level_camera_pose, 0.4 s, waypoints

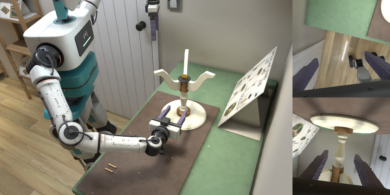R 87 739 817, 44 13 89, -89 0 45, 72. L 10 554 1279, 0 100 0, -14 0 -99, 128. Base. Camera 1652, -5 62 78, 100 8 0
R522685454544513589411500545072 L503638570500600500486500401128 B500500500

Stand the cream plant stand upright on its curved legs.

R532691473545513588411500545056
